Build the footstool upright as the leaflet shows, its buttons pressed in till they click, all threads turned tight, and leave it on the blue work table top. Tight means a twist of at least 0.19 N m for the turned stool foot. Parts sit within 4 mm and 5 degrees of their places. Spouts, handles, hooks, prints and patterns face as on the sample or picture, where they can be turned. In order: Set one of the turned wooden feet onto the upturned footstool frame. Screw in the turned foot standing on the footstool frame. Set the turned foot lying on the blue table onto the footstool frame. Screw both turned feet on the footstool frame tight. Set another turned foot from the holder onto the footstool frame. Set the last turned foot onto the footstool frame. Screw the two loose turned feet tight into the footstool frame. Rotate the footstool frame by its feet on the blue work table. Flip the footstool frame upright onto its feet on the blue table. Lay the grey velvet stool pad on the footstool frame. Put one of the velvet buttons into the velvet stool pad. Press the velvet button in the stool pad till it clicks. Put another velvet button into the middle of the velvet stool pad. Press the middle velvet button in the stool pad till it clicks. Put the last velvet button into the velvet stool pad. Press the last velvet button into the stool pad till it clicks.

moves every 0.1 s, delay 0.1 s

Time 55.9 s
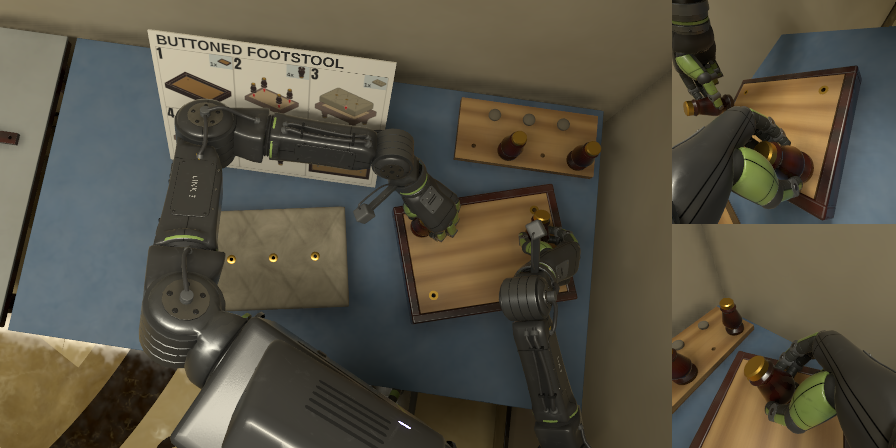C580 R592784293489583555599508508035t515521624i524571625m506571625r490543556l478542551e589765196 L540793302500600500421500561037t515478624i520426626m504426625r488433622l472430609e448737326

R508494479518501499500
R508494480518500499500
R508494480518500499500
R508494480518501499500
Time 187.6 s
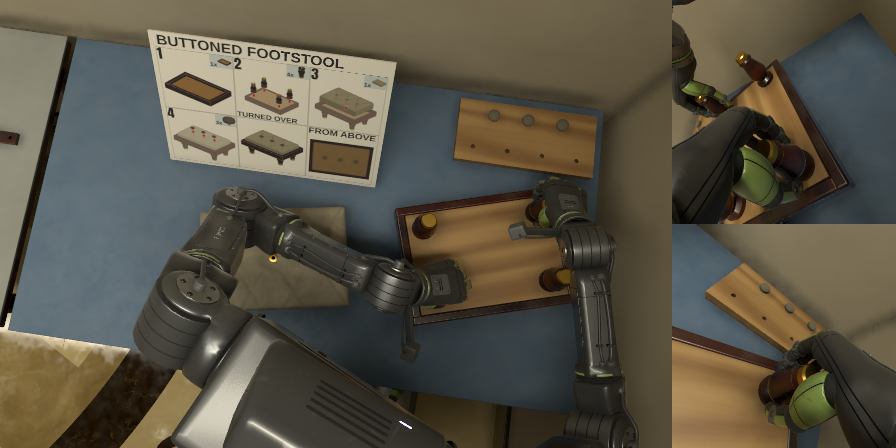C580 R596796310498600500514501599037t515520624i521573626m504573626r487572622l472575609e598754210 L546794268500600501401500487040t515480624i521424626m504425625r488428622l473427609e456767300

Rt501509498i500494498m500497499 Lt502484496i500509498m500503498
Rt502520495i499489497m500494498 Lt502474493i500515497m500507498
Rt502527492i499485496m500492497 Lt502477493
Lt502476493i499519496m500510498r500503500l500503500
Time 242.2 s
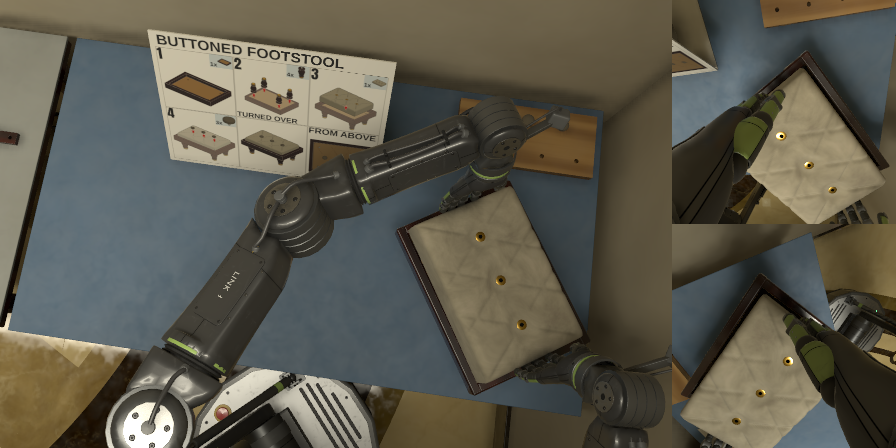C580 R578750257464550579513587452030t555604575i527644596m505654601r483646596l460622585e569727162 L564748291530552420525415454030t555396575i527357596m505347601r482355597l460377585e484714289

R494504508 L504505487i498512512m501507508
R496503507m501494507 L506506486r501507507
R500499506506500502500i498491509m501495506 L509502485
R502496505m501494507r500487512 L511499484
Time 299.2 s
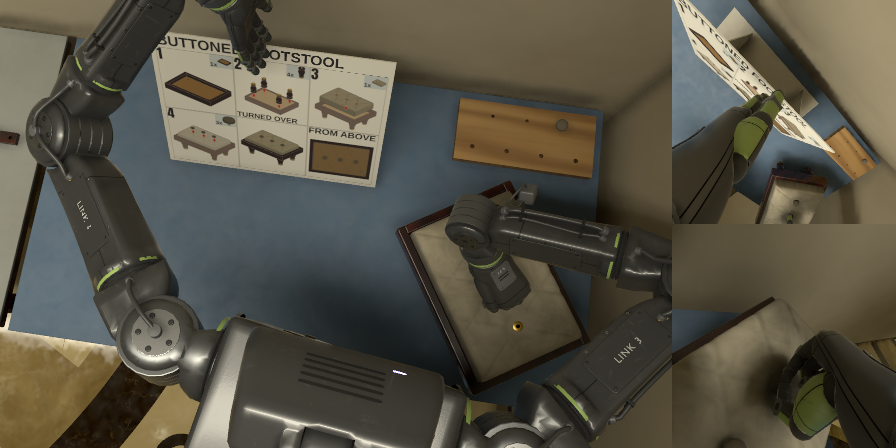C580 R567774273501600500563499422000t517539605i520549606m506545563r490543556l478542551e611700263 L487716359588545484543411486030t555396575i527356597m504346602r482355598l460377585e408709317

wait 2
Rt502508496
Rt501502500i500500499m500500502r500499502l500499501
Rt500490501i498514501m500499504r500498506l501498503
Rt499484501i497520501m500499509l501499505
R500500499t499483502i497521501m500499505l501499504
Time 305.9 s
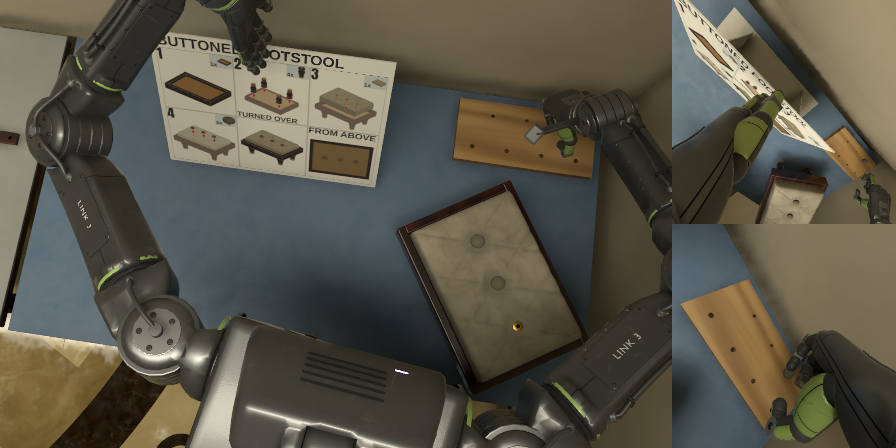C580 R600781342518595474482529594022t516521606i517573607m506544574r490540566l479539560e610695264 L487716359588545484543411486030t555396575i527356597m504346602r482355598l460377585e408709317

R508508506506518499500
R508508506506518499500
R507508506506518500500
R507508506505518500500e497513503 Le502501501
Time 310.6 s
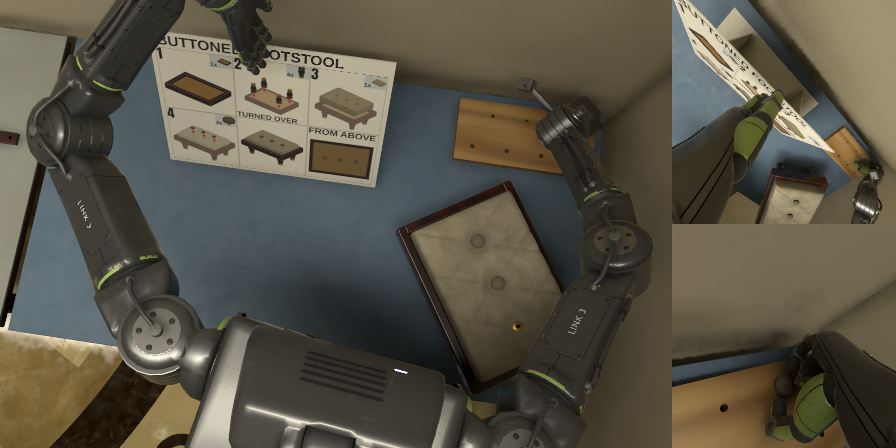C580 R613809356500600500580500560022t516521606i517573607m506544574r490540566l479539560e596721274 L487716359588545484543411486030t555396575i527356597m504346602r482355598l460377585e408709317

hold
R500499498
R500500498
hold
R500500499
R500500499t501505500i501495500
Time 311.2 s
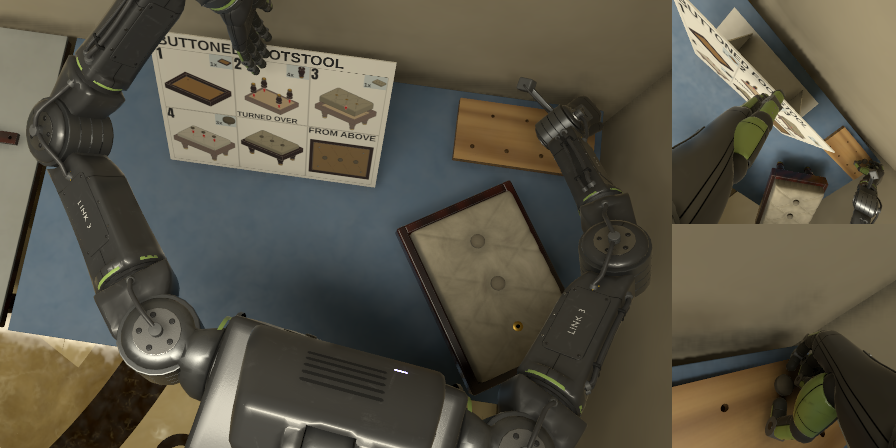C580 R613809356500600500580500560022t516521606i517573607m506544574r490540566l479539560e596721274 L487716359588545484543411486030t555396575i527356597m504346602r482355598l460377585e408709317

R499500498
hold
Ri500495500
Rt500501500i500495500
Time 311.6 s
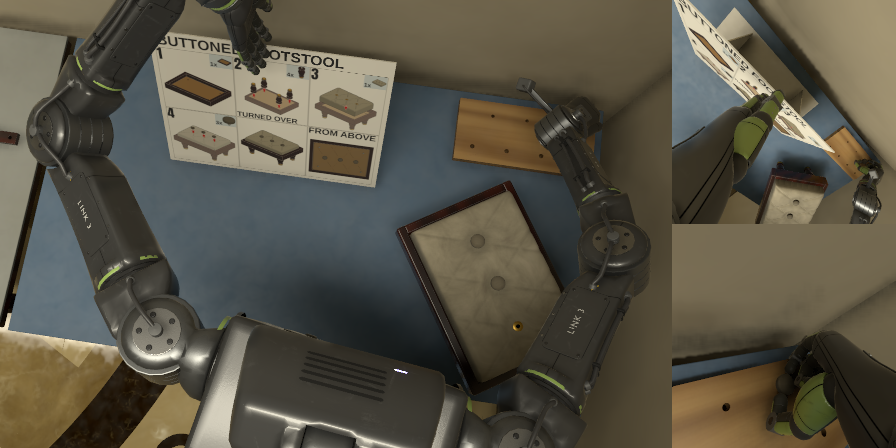C580 R613810356500600500580500560015t517526606i518568607m506544574r490540566l479539560e595721274 L487716359588545484543411486030t555396575i527356597m504346602r482355598l460377585e408709317

Rt500502500i500495500
Rt500503500i500495500
Rt500504500i500501500
Rt500504500i500501500
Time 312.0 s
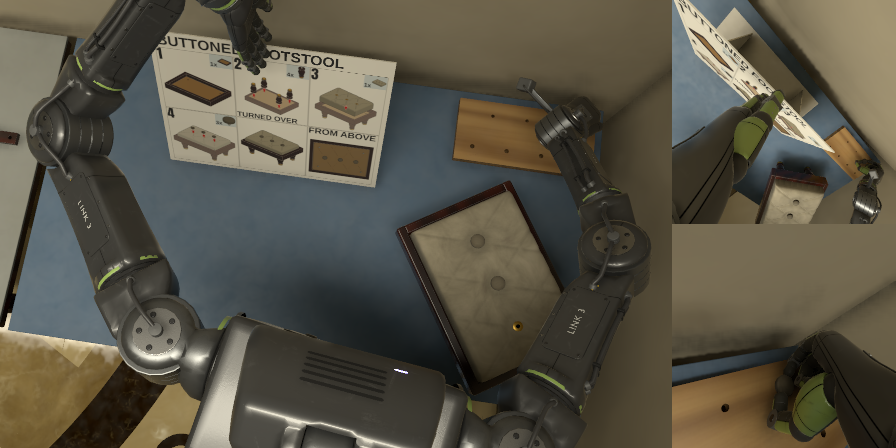C580 R613810356500600500580500560011t517528607i518563608m506544574r490540566l479539560e595721274 L487716359588545484543411486030t555396575i527356597m504346602r482355598l460377585e408709317

Rt500501499i500497499m500500499l500500499
R500500499t500503498i501492497m500500497r500500498l500500498
R500501499t501505497i502490496r500500497l501500497
Rt501507497m500500497
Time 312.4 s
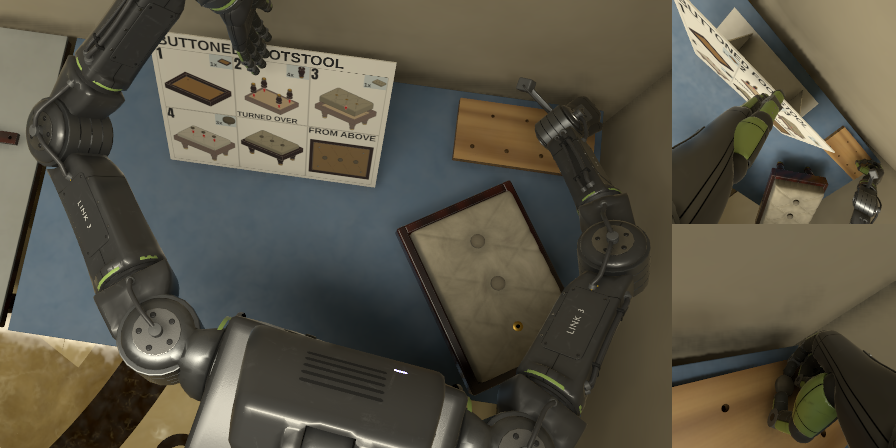C580 R613810356500600500580500560010t517528607i518563608m506544573r490540565l479539558e595722274 L487716359588545484543411486030t555396575i527356597m504346602r482355598l460377585e408709317

R499501498m500500497r500500497l501501497
Rm500500497r500500497
Rm500500497l500500498
Rm500500497r500501497l500500498
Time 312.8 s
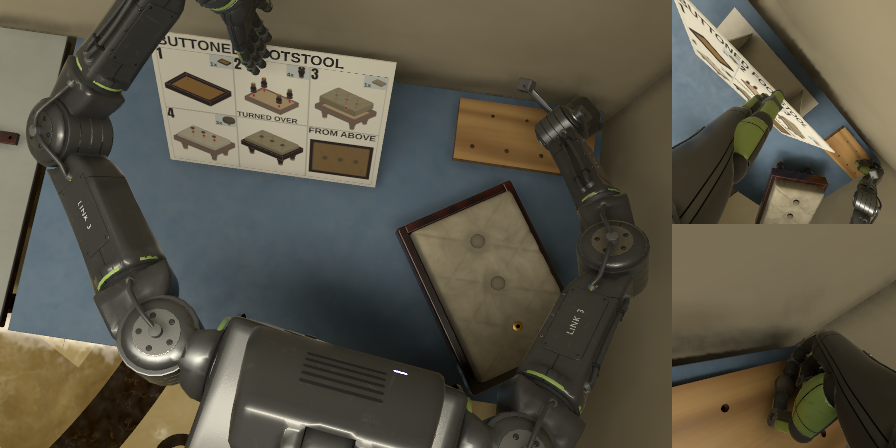C580 R613810356500600500580500560010t518529607i518564608m506544569r490540561l479540555e595722274 L487716359588545484543411486030t555396575i527356597m504346602r482355598l460377585e408709317

hold
Rm500500497r500501497l500501498
hold
Rm500500497r500501498l500501498
hold
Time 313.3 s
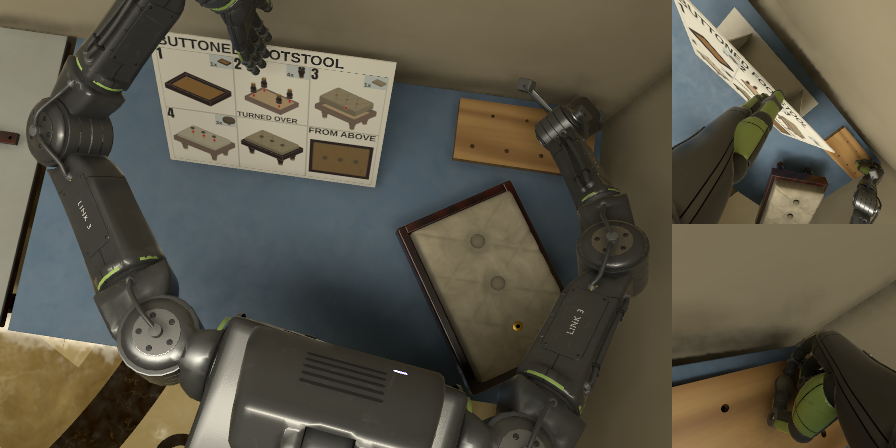C580 R613810356500600500580500560010t518529607i518563608m506544565r490541558l478541553e595722274 L487716359588545484543411486030t555396575i527356597m504346602r482355598l460377585e408709317

hold
R499493498i501492497m500501499r500501499l500501499
R499486498
R499481499500499500500
R497480498500498500500
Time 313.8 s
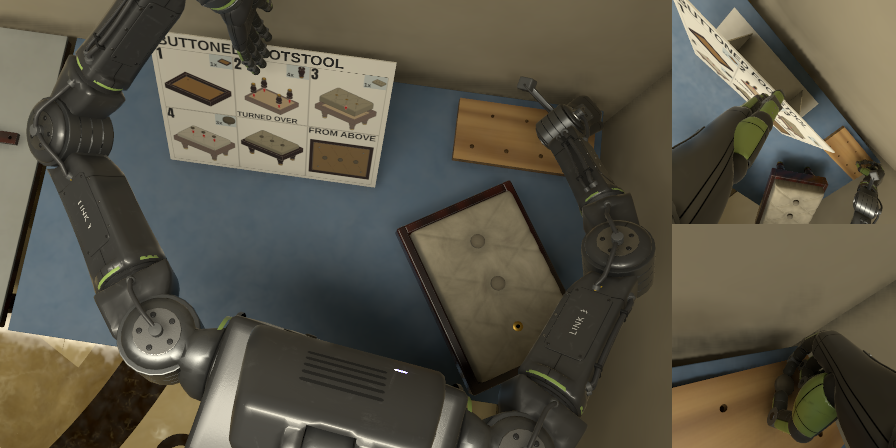C580 R613807356500600500580500560010t518529607i518564608m506545563r490543556l478542551e597720274 L487716359588545484543411486030t555396575i527356597m504346602r482355598l460377585e408709317

R492478497499495501500
R486474496498492501500
R479468495498487502500e513476494
R474465494498484502500e513473492
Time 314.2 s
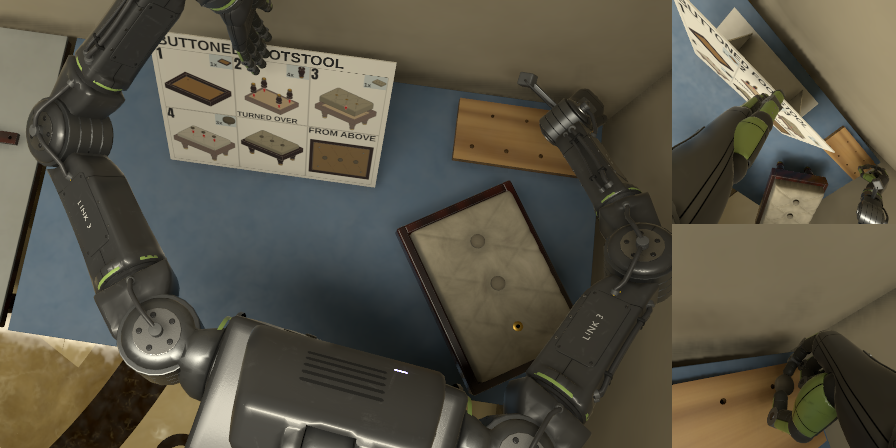C580 R609798356499600499576501565010t518529607i518564608m506545563r490543556l478542551e602713272 L487716359588545484543411486030t555396575i527356597m504346602r482355598l460377585e408709317

R472462494497482503500e511472492
R471462494497482503500
R470462494497482503500
R470463494497482503500
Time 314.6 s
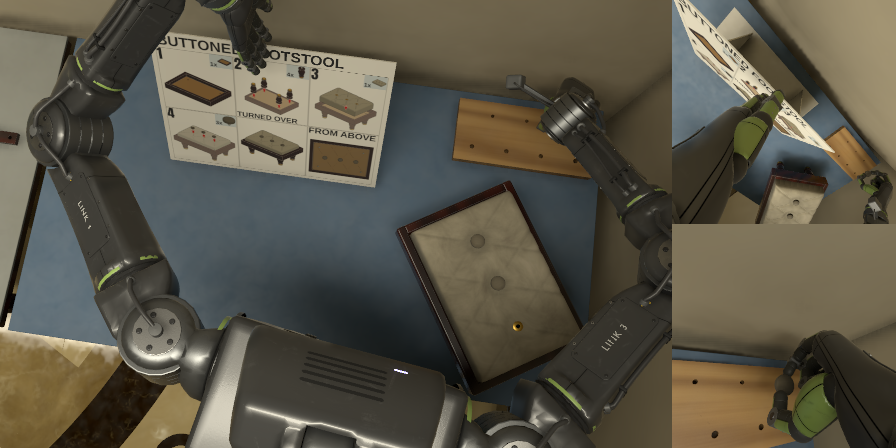C580 R598783353497600495556505582010t518529607i518564608m506545563r490543556l478542551e607701267 L487716359588545484543411486030t555396575i527356597m504346602r482355598l460377585e408709317

R471462494497482503500
R471462494497482503500
R471462494497482502500e499481498
R471462495497482502500e497482500
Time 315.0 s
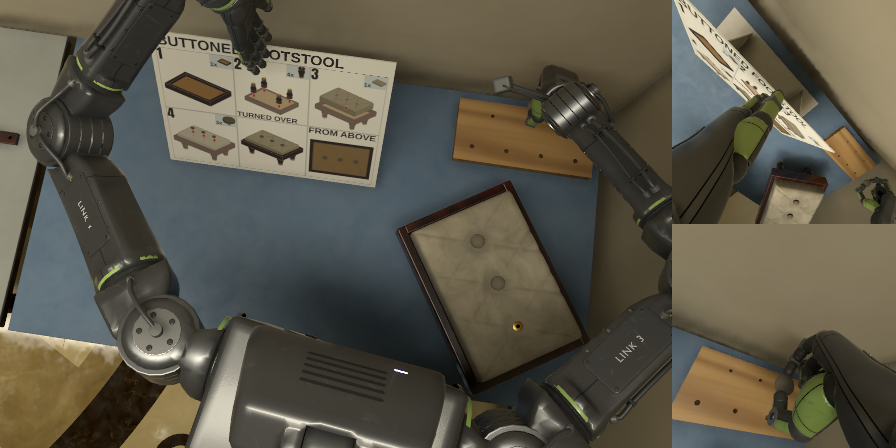C580 R585767351496599490532510594010t518529607i518564608m506545563r490543556l478542551e610693264 L487716359588545484543411486030t555396575i527356597m504346602r482355598l460377585e408709317

R472463495497483503500e497485500
R473465495497483503500
R479472495498486502500
R485480497499491501500
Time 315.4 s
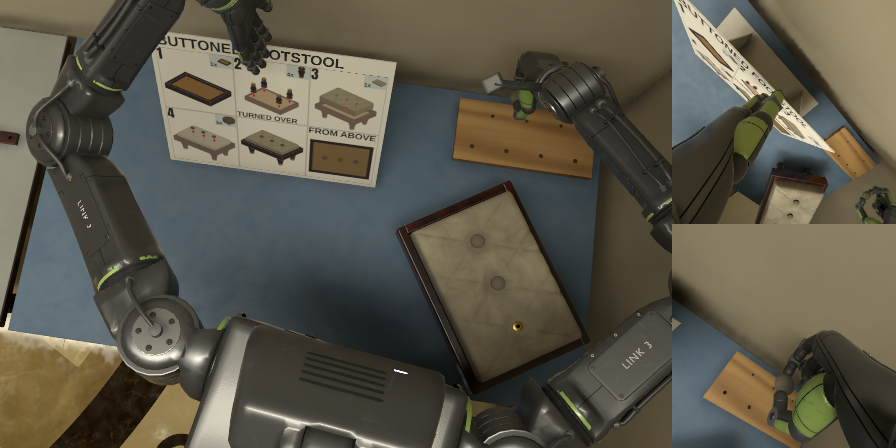C580 R573751349496599485506515599010t518529607i518564608m506545563r490543556l478542551e609685264 L487716359588545484543411486030t555396575i527356597m504346602r482355598l460377585e408709317

R493490498499496501500
R498496498
hold
hold
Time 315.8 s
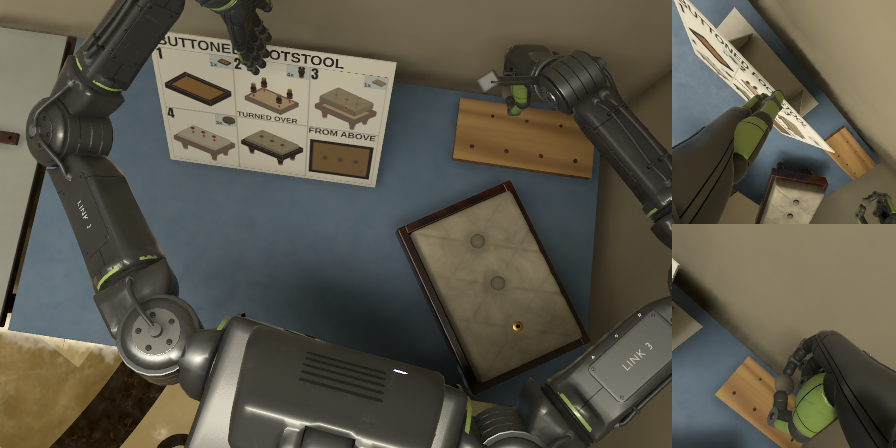C580 R568746348497599484498516599010t518529607i518564608m506545563r490543556l478542551e608684264 L487716359588545484543411486030t555396575i527356597m504346602r482355598l460377585e408709317

hold
hold
R500499499e501506500
Re503517501
R500500499500499500500e504527502
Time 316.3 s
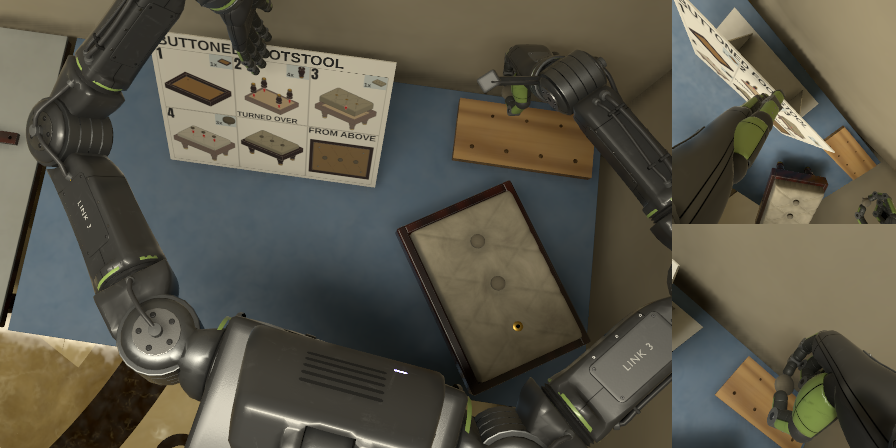C580 R568746348497599484498516599010t518529607i518564608m506545563r490543556l478542551e608685264 L487716359588545484543411486030t555396575i527356597m504346602r482355598l460377585e408709317

R500499499e504531501
R500499499e501531503
Re500531503
R500499499501500499500e497532504 Le502500501
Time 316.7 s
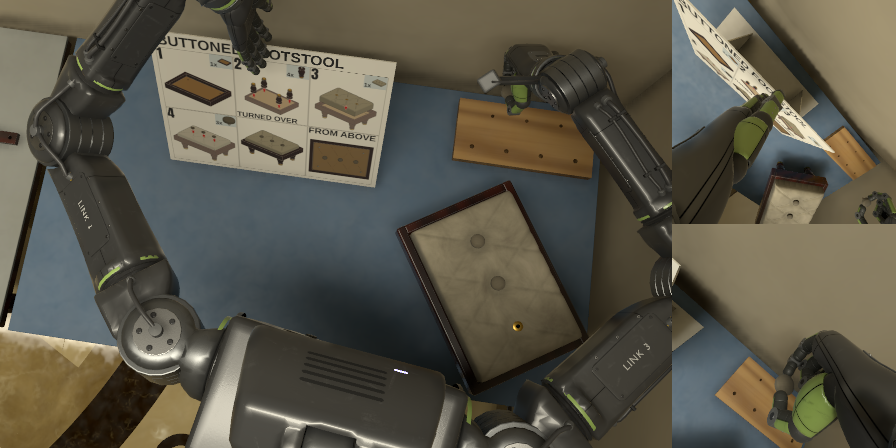C580 R569746348496599484497516599010t518529607i518564608m506545563r490543556l478542551e610696264 L487716359588545484543411486030t555396575i527356597m504346602r482355598l460377585e408709317

R499498499e495531504
Re493529505
Re491530505
R500499499e488531506
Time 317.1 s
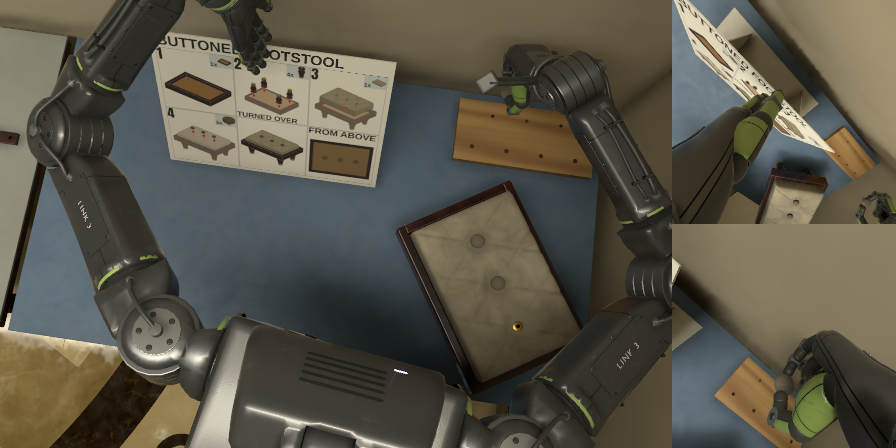C580 R569746348497599484498516599010t518529607i518564608m506545563r490543556l478542551e609709265 L487716359588545484543411486030t555396575i527356597m504346602r482355598l460377585e408709317

R499498499e487527506
Re485527506
R499498499e482528507
Re479527508
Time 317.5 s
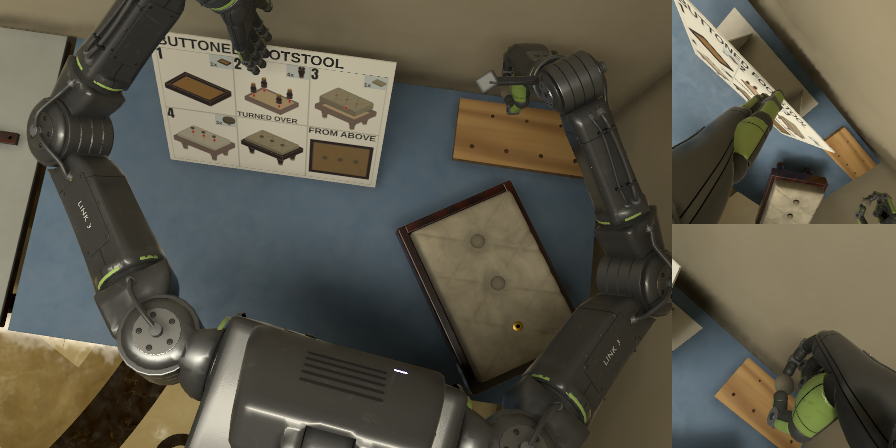C580 R569746348497599484498516599010t518529607i518564608m506545563r490543556l478542551e604722267 L487716359588545484543411486030t555396575i527356597m504346602r482355598l460377585e408709317

R500498499e478524508
R500498499e476523508
Re475521508
hold
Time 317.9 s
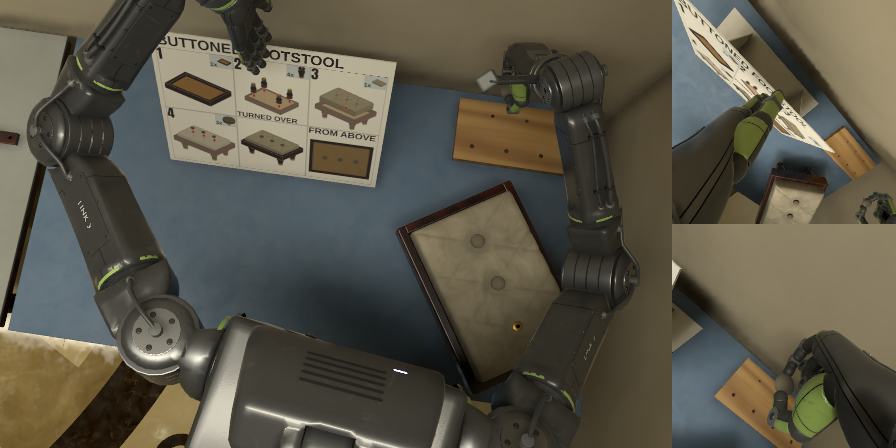C580 R569746348496599484498516599010t518529607i518564608m506545563r490543556l478542551e595733270 L487716359588545484543411486030t555396575i527356597m504346602r482355598l460377585e408709317

R500499499e492504503
hold
hold
hold
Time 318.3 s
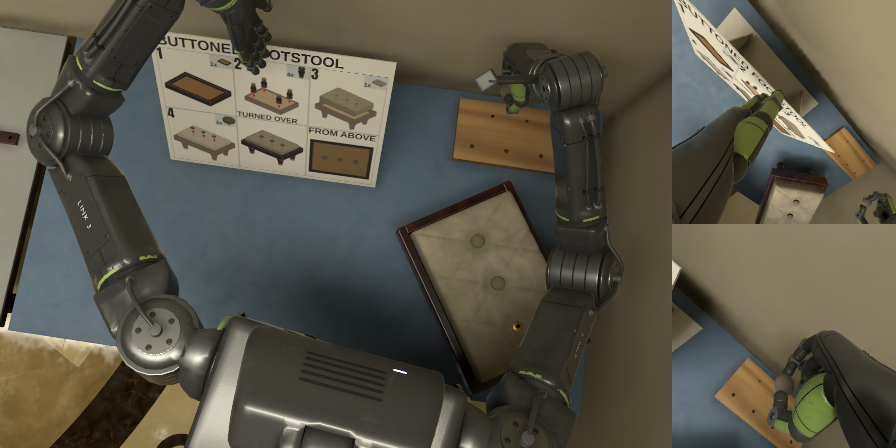C580 R569746348497599484498516599010t518529607i518564608m506545563r490543556l478542551e590737271 L487716359588545484543411486030t555396575i527356597m504346602r482355598l460377585e408709317

R501501487501495500500
R501503474501490500500
R502506462502486501500
R503508455502483502500
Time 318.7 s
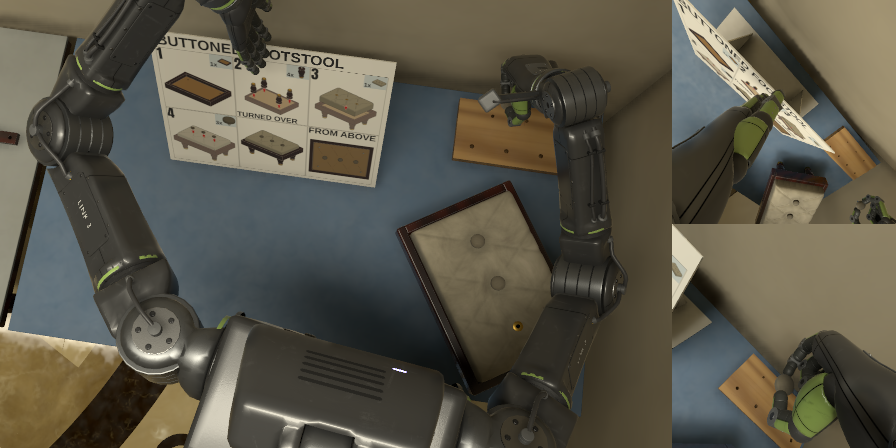C580 R569747341498599485488515598010t518529607i518564608m506545563r490543556l478542551e592739268 L487716359588545484543411486030t555396575i527356597m504346602r482355598l460377585e408709317

R504509452502482502500e527512461
R503509450502481502500e528508458
R502509450501481501500
R502510450501481502500
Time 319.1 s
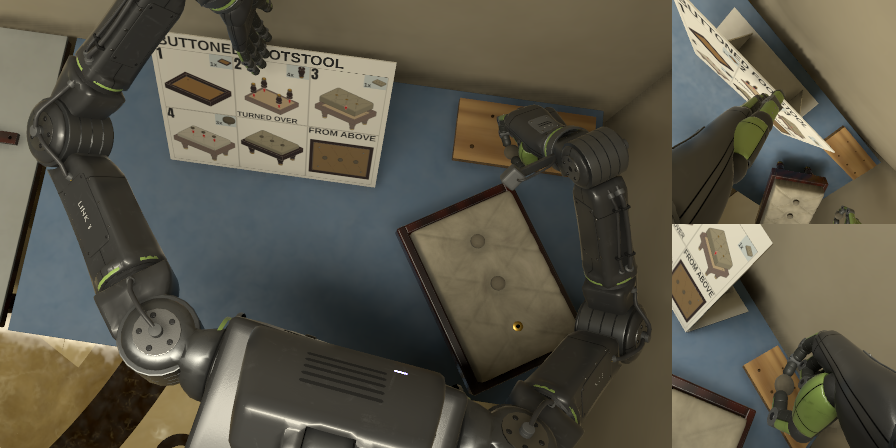C580 R570751321500599489463510592010t518529607i518564608m506545563r490543556l478542551e603745251 L487716359588545484543411486030t555396575i527356597m504346602r482355598l460377585e408709317

R503509450501481502500
R503509450502481502500
R502509451502481502500t499506496
R502509450501480502500e508502454
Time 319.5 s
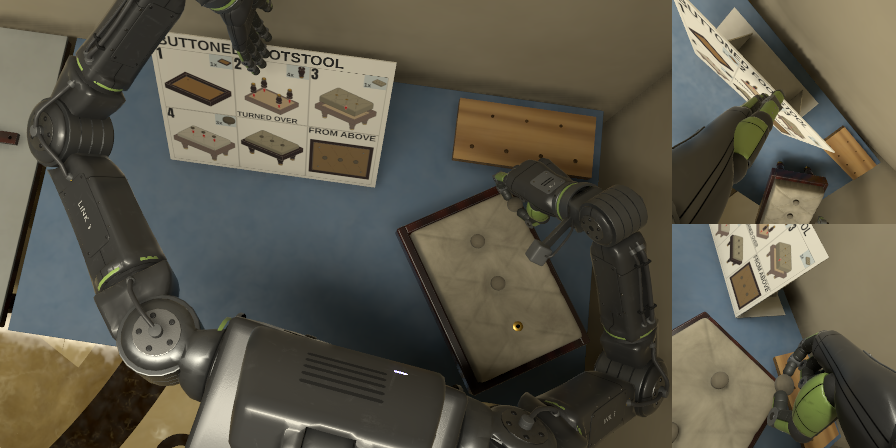C580 R572756301501600493439507579010t518529607i518564608m506545563r490543556l478542551e610749232 L487716359588545484543411486030t555396575i527356597m504346602r482355598l460377585e408709317

R503509450501480502500e506500453
R503509451502481502500e504497452
R503509451502481502500e501495451
R500499498500499500500
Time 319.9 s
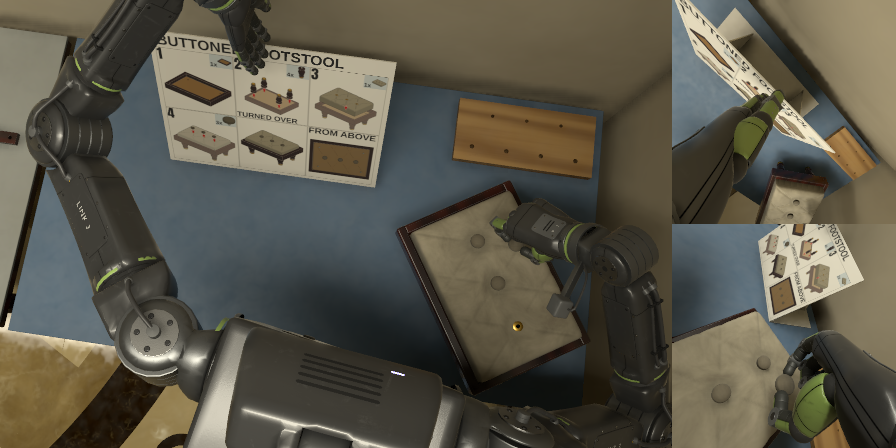C580 R572758287501600495425504566010t517529606i518564609m506545563r490543556l478542551e612749216 L487716359588545484543411486030t555396575i527356597m504346602r482355598l460377585e408709317

hold
R500499498
hold
hold
B498503500
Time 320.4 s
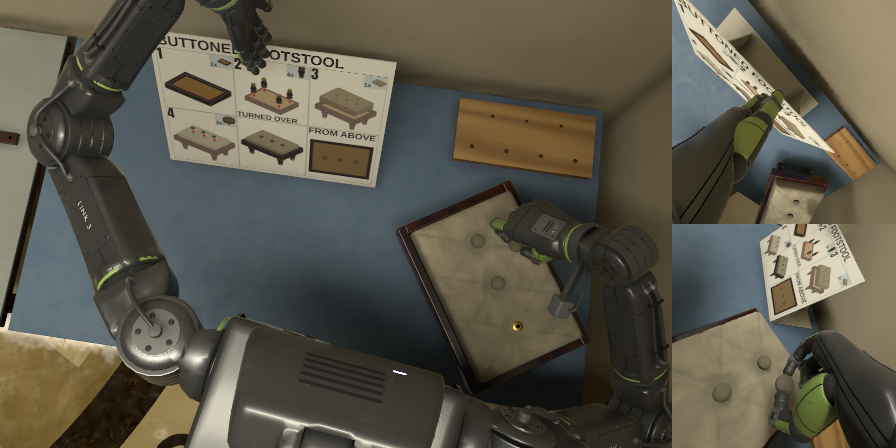C580 R572758287502600495425504566010t517529606i518564609m506545563r490543556l478542551e612749216 L487716359588545484543411486030t555396575i527356597m504346602r482355598l460377585e408709317

B491512500
B481525500
L494498497 B473535501
B470540501
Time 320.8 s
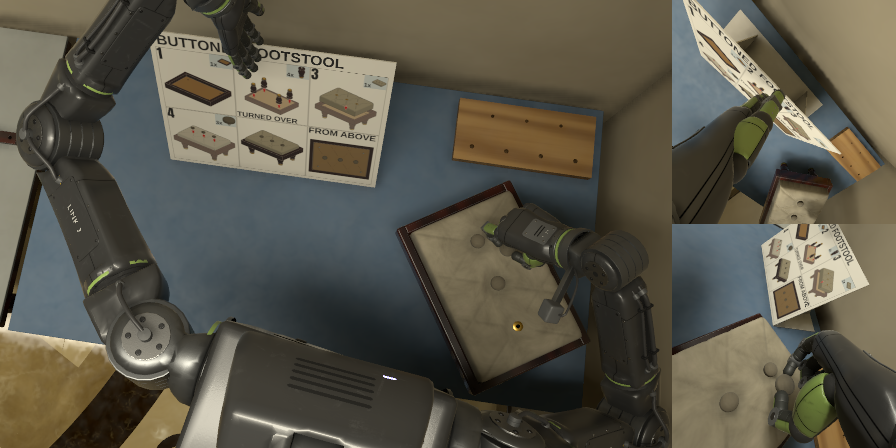C580 R566759285501600495425504566010t517529606i518564609m506545563r490543556l478542551e607749214 L482716357587546484544411486030t555396575i527356597m504346602r482355598l460377585e402709315

B472539500
B478530500
B488516500
hold
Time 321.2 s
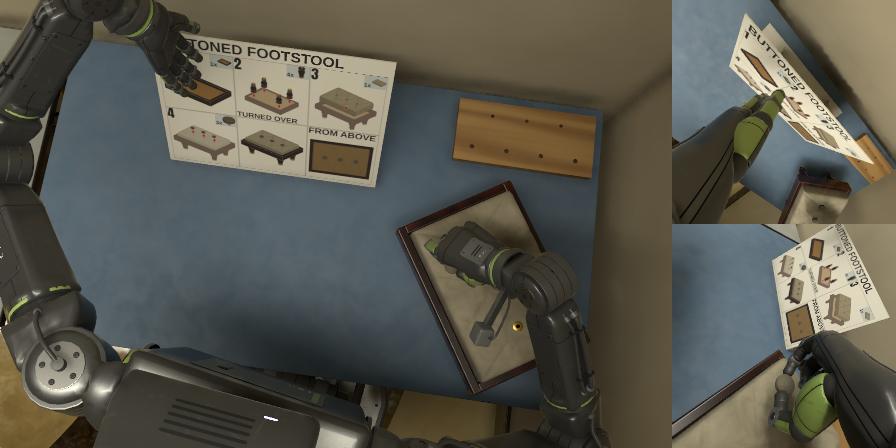C580 R545758278502600495425505565010t517529606i518564609m506545563r490543556l478542551e588749208 L459716350588544484542411486030t555396575i527356597m504346602r482355598l460377585e384709309

hold
R504502501500500501500
hold
hold
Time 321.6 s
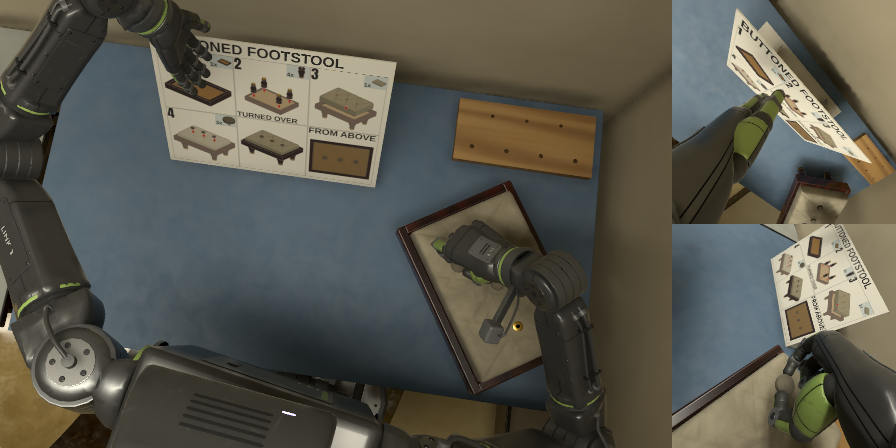C580 R549759279501600495425504566010t517529606i518564609m506545563r490543556l478542551e587749208 L464716351588546484544411486030t555396575i527356597m504346602r482355598l460377585e383709309

hold
hold
hold
hold
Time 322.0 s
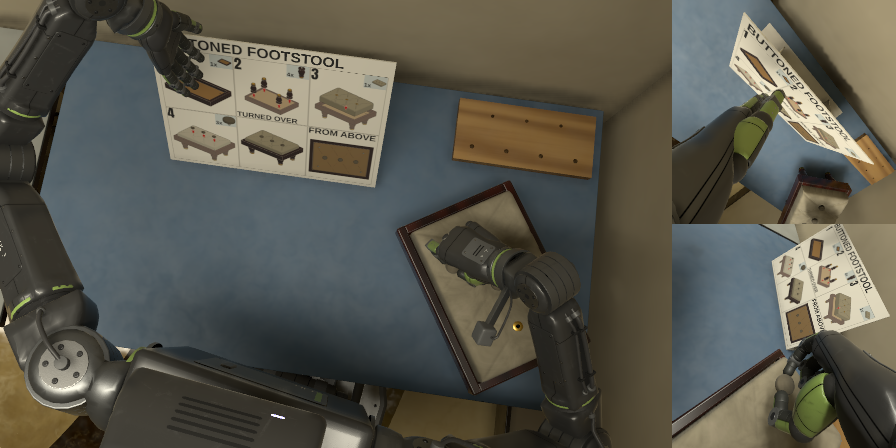C580 R546758279501600495425504566010t517529606i518564609m506545563r490543556l478542551e587749208 L461716350588545484543411486030t555396575i527356597m504346602r482355598l460377585e382709309

R502500498
R507501492
R514503486501500500500
R523505479
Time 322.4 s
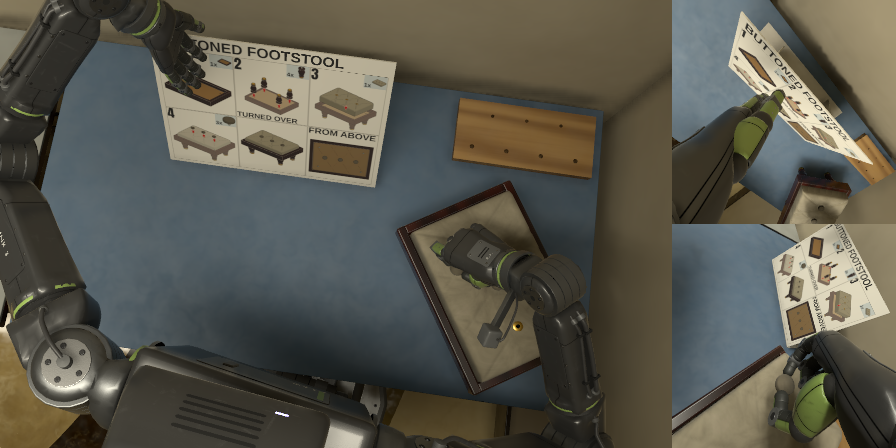C580 R549759277501600495425504566010t517529606i518564609m506545563r490543556l478542551e587749206 L462716351588545484543411486030t555396575i527356597m504346602r482355598l460377585e383709309

R529507474502499501500e499495460
R533508472e495497459
R534508472502499500500e492499463
R533506473e490500469
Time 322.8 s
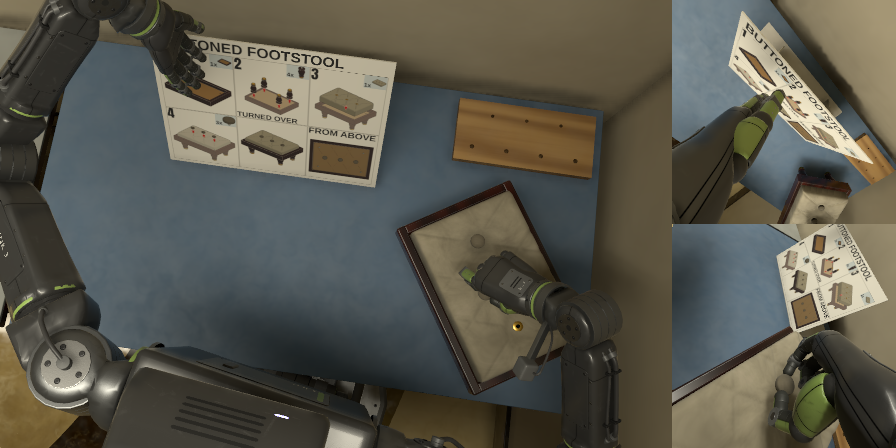C580 R562762266500600498424501565010t517529606i518564609m506545563r490543556l478542551e587747190 L462716350588545484543411486030t555396575i527356597m504346602r482355598l460377585e383709309

R530505475501499500500e490502476
R524503480
R517502486
R508500493500500500500
